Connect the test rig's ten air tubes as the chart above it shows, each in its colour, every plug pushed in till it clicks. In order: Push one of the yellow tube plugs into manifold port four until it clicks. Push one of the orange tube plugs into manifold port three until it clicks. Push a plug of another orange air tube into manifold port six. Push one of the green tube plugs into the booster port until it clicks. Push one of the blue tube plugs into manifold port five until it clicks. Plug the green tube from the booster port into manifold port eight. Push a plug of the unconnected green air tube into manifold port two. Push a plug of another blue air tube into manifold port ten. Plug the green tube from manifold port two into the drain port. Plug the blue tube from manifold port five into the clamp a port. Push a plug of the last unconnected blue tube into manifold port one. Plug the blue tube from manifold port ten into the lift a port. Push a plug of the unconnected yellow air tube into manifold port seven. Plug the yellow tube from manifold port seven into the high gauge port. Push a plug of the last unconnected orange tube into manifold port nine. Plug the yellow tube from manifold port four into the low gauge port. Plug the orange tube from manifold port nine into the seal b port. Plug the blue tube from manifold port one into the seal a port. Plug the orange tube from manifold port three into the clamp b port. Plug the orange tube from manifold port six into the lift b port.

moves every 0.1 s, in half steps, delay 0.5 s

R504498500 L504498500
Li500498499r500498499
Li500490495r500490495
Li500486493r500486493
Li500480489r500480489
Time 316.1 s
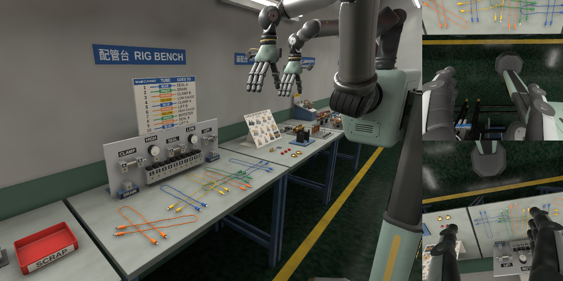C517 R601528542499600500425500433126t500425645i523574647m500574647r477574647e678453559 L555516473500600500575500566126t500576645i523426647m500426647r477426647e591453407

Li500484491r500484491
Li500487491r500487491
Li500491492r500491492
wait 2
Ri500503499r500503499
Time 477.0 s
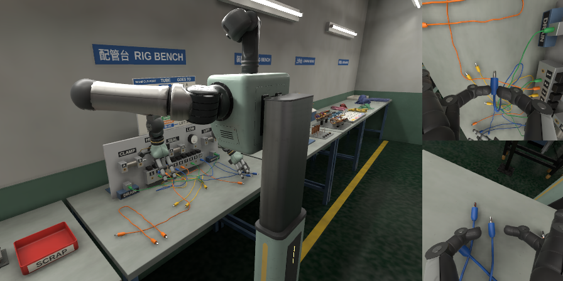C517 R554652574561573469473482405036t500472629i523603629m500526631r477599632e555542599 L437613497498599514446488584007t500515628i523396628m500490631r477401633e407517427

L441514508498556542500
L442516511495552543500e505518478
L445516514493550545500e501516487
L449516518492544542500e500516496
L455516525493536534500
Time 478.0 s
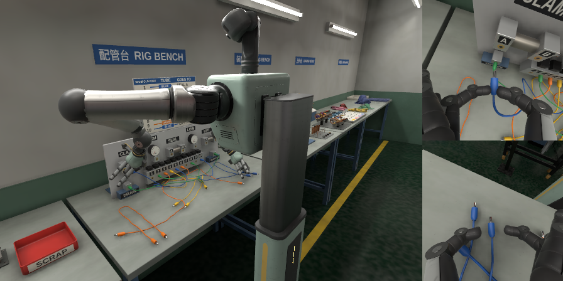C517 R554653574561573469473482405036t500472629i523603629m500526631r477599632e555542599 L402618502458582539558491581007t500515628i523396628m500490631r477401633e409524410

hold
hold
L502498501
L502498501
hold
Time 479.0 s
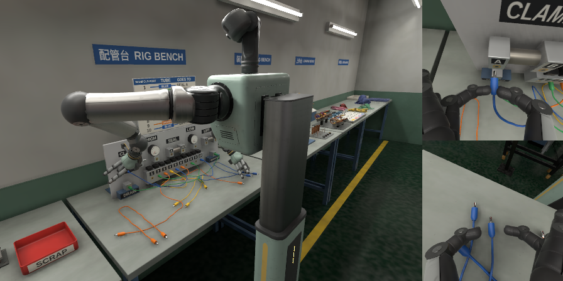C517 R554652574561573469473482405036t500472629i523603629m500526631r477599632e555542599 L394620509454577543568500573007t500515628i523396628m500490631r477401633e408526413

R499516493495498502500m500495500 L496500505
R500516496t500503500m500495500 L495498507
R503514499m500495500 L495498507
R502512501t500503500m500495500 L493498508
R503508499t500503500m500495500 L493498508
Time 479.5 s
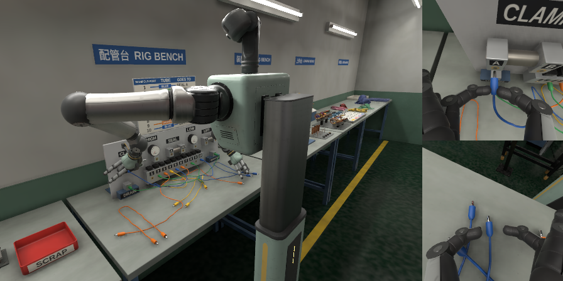C517 R553654573561572467474479406031t500475629i523603629m500524631r477602630e555543599 L393620510453576545569500572007t500515628i523396628m500490631r477401633e408526412

R501506498t500504500m500495500 L493496508502500501500
Rt500504500m500495500 L490496509
R501504498t500505500m500495500
Rt500505500m500495500
Rt500505500m500495500 L496496505
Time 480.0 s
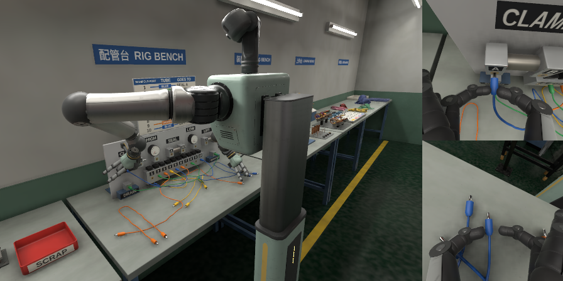C517 R553657572560572467475478406021t500478629i523603629m500517631r477603629e553546598 L392620512454577545570500572007t500515628i523396628m500490631r477401633e408526414

Rt500505500m500495500
Rt500500499m500499499
Rt500505497i500498502m500492495r500498502 Lt500489494m500519487r500498498
Rt500512492i500495504m500482487r500495504 L499496502t500497498m500506497r500499499
Rt500518489i500494505m500474480r500494505 L501496498t500501500m500500501r500499500
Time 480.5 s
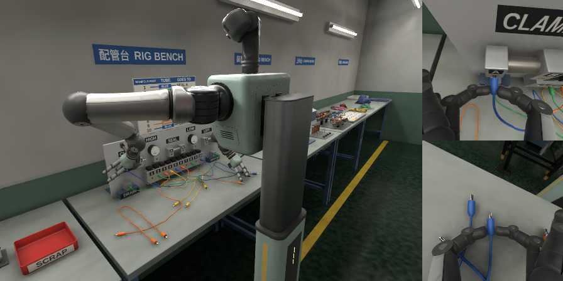C517 R553658573560573467474479406010t500483629i523603629m500510631r477603629e553547598 L391620512454576545570500571007t500515628i523396628m500490631r477401633e408526415

Rt500518488i500494505m500473479r500494505 L503498497m500499500
Ri500494505r500494505 L504498495t500501500r500501501
Rt500518488i500494505r500494505 L510502487t500501500m500499500
Ri500493505r500494505 L514504482t500504499m500497499
Rr500493505 L512504487t500505500m500493500r500499499
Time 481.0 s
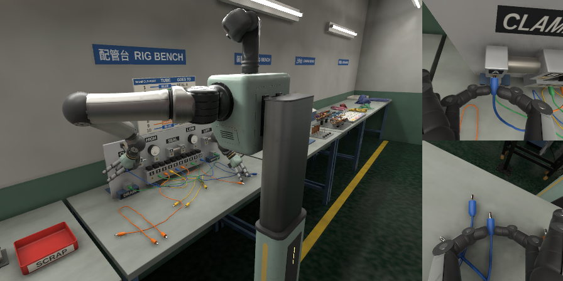C517 R553658572560573467474478406008t500484629i523600632m500509631r477600632e553547598 L391620512454576545570500571008t500516628i523396628m500490631r477400632e408527414

Li500501501m500494499r500497498
Ri500497502m500472478 Lt500501501m500496500r500497497
Rt500519487i500496502 Lt500498501
hold
Lt500498500r500498499
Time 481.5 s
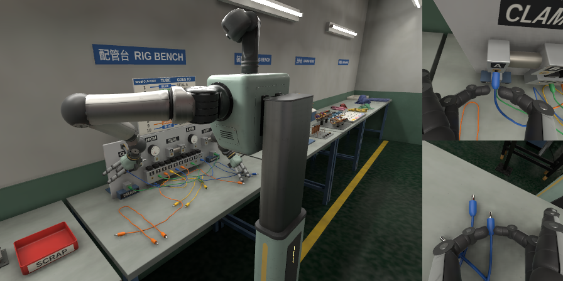C517 R553658573560573466474478406007t500484630i523591639m500509632r477594636e553547598 L392621510454576545570500572013t500519628i523396628m500488631r477401633e408527412

Ri500496502m500472477r500496503
Lt500499500m500501500
Ri500495502 Lt500496500m500504500
Lt500495500m500505500
Lm500505500
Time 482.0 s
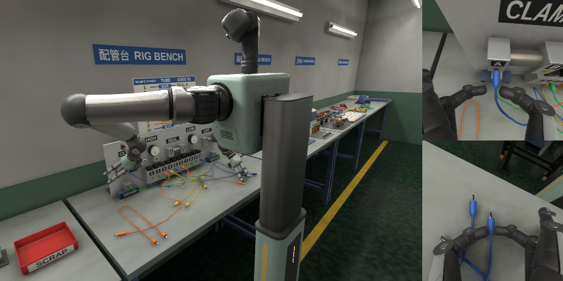C517 R553658572560572466474477406007t500484630i523585642m500509632r477593638e553547598 L392621510454576546570500572019t500519629i523397629m500483631r477398630e408527412

Ri500497501 Lt500501500m500505500
Lm500505500
Lm500505500
Lm500505500
Lt500498499m500502499
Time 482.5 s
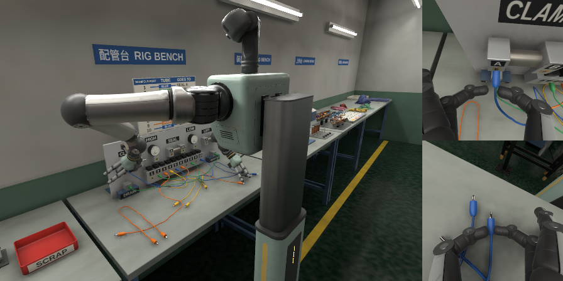C517 R553658572560572466474477406007t500484630i523580644m500509632r477592638e553546598 L393621510454576546570500571012t500516629i523397629m500487631r477399631e408527412

Lt500492497i500503503m500508495r500500499
Lt500497500i500500501m500502500r500498498
Lt500495498i500501501m500506497r500499499
Lt500490494i500502502m500515490r500500499
Lt500484489i500505505m500523481r500503502
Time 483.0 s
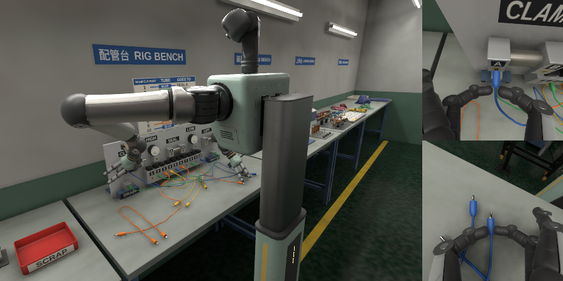C517 R553658572560572466474477406007t500484630i523578645m500509632r477592638e553546598 L392621510454576546570500572006t500517629i523397629m500493631r477399631e408527412

Lt500483488i500508506m500524479r500506504
L499500502t500482488i500507506m500525480r500505504
L496504505i500507505m500522483r500503502
L493502508i500507504
L487500510i500507504r500501500
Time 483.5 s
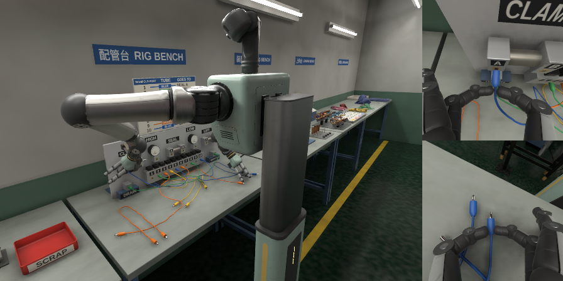C517 R553658572560573466474477406007t500484630i523578645m500509632r477592638e553546598 L393621510454576546570500571004t500516629i523400631m500494630r477402633e409527412

L482498512t500483489i500506504r500503502
R503504499 L479496515i500507504r500505503
L475496518t500483490r500505503
L472496521i500503501r500503501
L472494521i500502501r500502501
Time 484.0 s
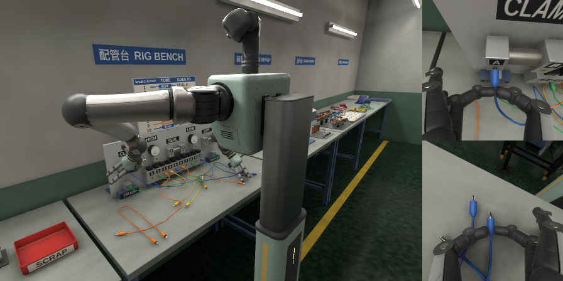C517 R553658572560573466475477406007t500484630i523578645m500509632r477592638e553546598 L393622510454576546570500571000t500514628i523411640m500498628r477410639e408528412

Li500503501r500503501
Lr500504502
hold
Li500502501r500504502
L479496515e498490514
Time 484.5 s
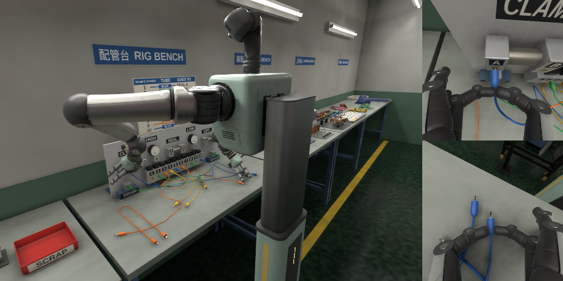C517 R553658572560573466475477406007t500484630i523578645m500509632r477592638e553547597 L393622510455577545571500571000t500514628i523419644m500498628r477416642e408528414

L487494510e497492507
L490496509
L491498505
L491496507t500483489m500523483r500501500
L487496512
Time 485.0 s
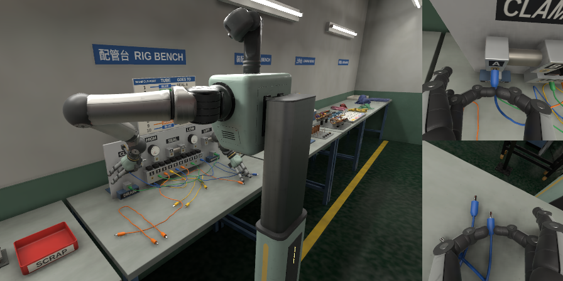C517 R553658572560573466475477406007t500484630i523578645m500509632r477592638e553547597 L393622510455577546571500571000t500514628i523422645m500498628r477420645e408528414

L481496516
L475496520
L472496521
L472496521
hold
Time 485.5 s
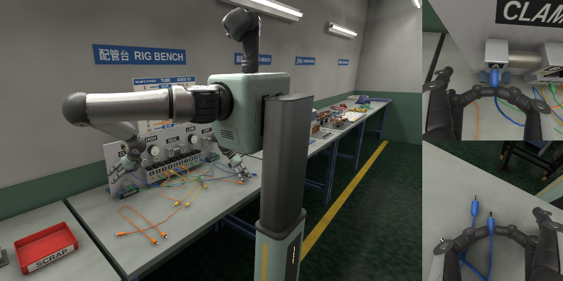C517 R553658572560572466474477406007t500485630i523578645m500509632r477592638e553547597 L392621511454576546570500571000t500513628i523423646m500498628r477422645e408527414

L472496521
hold
hold
Rt500519487i500509496r500507494
Ri500516491r500512490
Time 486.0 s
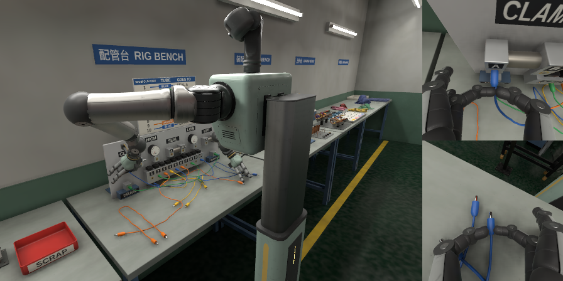C517 R553658572560573466475477406007t500485630i523578645m500509632r477592638e552547597 L392621511455577545571500571000t500513628i523423646m500498628r477423645e408527415

Ri500516491
Ri500516489
Ri500513490r500503498
Rr500499501
hold
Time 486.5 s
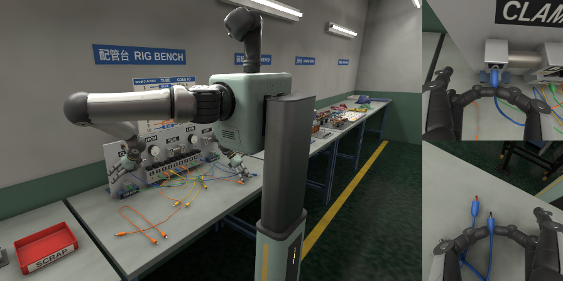C517 R553658572560573466475477406007t500485630i523581643m500509632r477593637e552547597 L392621511455577546571500571000t500513628i523423646m500498628r477423645e408527415

Rr500498502
hold
hold
R492478499499496504500 L482496512t500484490i500498499m500520485r500498499
R480452496496488509500 L491496505t500494496i500490495m500507494r500490495
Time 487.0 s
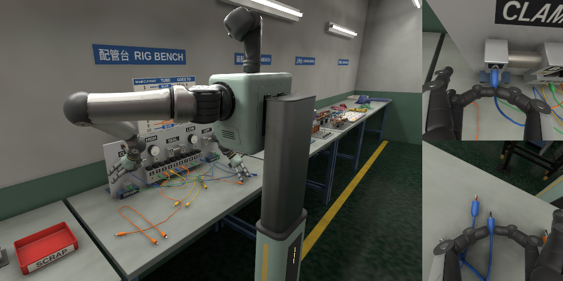C517 R553658572560573467475478406007t500485630i523602630m500509632r477602630e552547597 L392621511455577546571500571000t500513628i523423646m500498628r477423645e408527415

R456430487493472523500 L498496499t500507500i500482490m500487501r500483490
R436422472488458534500 L504492495t500514501i500483490m500476503r500480487
R418426458489448539500 L517478485500498500500t500516502i500487491m500475503r500487491
R405436451491442537500e458444492 L532468468497498497500t500512502i500491493m500479503r500491493
R394448447494440536500 L550462447493492486500t500506501i500492493m500492501r500495496
R387458444497438535500 L560466425487484478500t500502500m500499500r500496497e506470481
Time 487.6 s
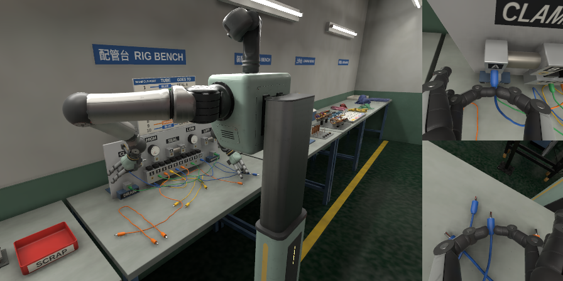C517 R550651572558575470482475405007t500485630i523603629m500509632r477600632e554543599 L392621511454576546570500571000t500513628i523418643m500498627r477418643e408527414

R383468442500436532500 L563482409483478472500i500498498m500502500r500497498e505470483
R379476443501434529500 L562500400480476468500i500497497
R377484442505434526500e389464432 L557516391478474469500
R379490443508434523500e390456419 L550526393477476471500
R378496444513432522500e399470414 L542534401480478475500t500499500
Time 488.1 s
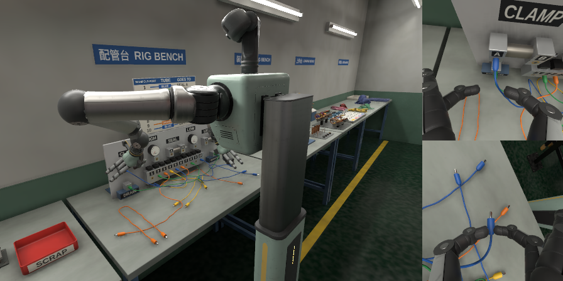C517 R524634561539591489541472413007t500485630i523603629m500509632r477600632e548527599 L400615503457580541567498574038t500528629i523399631m500472630r477400631e409524408

R382502446513432520500e411488410 L534536417482480480500
R384508451517434516500e420506410 L525536443486488488500
R386512456520434515500e427516404 L515530469492494493500
R387518459525434512500e435520400 L509518489
R391524465528434511500e447534407
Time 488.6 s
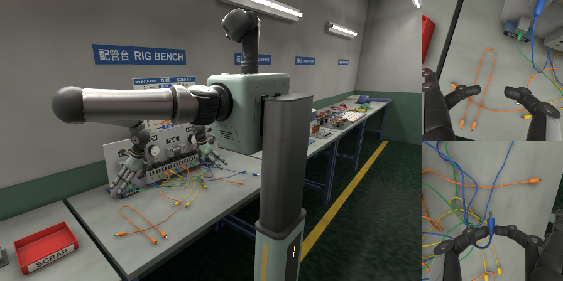C517 R489630546516598512589491456007t500485630i523603629m500509632r477600632e521517583 L415618475474595518548496588037t500528629i523400631m500474630r477398629e413521398

R393530470531436508500e458556416
R398534480535438505500e470574430
R410538494536442502500e482582443
R420538506534448501500e493582458
R432534518530460501500e502572475
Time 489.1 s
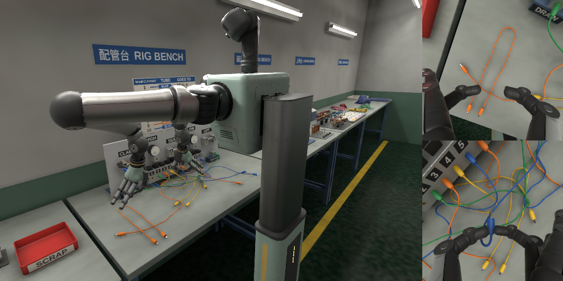C517 R457633534490594533598504517007t500485630i523603629m500509632r477600632e499518557 L419626464481598509541499591036t500528629i523399631m500474630r477398629e414524394

R446530526523470501500e507564488
R462518530513484501500e508542501
R475510529e509530510
R488504519501500503500e507520509 L503498499
hold
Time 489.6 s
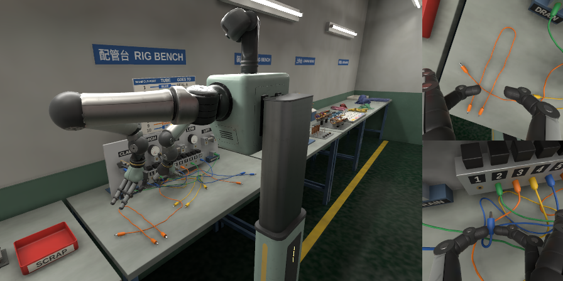C517 R430642531467581549576491565007t500485630i523603629m500509632r477600632e491536539 L419626464481598509541499591036t500528629i523399631m500474630r477398629e414524394

hold
hold
hold
hold
hold
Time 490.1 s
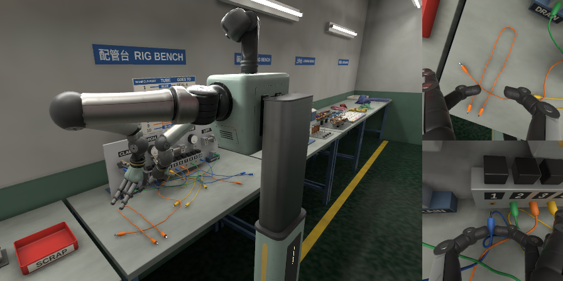C517 R421646537462577552569486571007t500485630i523603629m500509632r477600632e493547539 L419626464481598509541499591036t500528629i523399631m500474630r477398629e414524394

R504498501
hold
R506498502 L504498501
hold
R506498502
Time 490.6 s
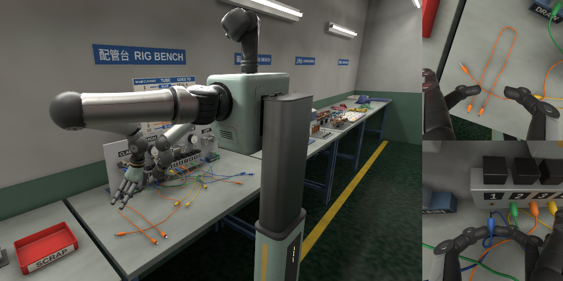C517 R421646537462576552569486571007t500485630i523603629m500509632r477600632e493547539 L418626464481598509541499591036t500528629i523399631m500474630r477398629e414524394

hold
hold
R500496504501496503500
R499494508503494503500e505502515
R500494511505494504500e507508516
